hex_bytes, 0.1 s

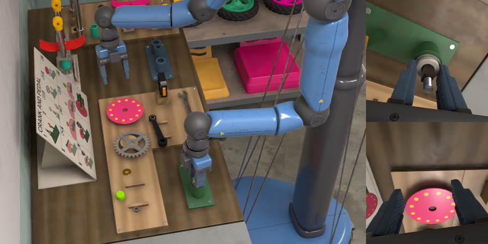R -246 1379 1598, 7 98 -19, 93 0 36, 68. L 27 1391 1154, 0 100 0, 40 0 -92, 30. Base. Camera 2295, -1 71 71, 100 1 0

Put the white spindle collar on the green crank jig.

80080080080080080046D800800800800800800842800800800
